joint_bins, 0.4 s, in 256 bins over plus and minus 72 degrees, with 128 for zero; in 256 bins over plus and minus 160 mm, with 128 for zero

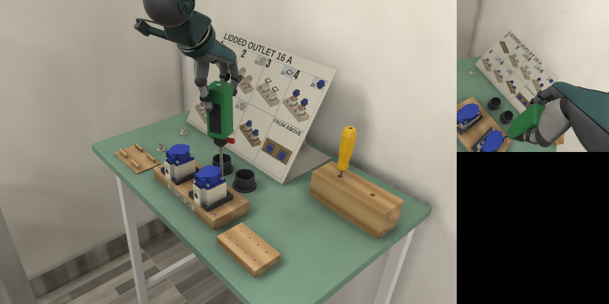R joints 66 34 121 -13 4, 284 -471 273, 5 0 -100, 34 -94 2, 35, tips 5 21 123, 23 68 125, 7 73 126. Torso joints 838. Base. Camera -371 -174 608, 75 -38 -54, -44 -90 1

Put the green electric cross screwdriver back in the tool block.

127 129 127 128 127 56 123 115 134 129 135 130 128 134 131 128 128 128 128
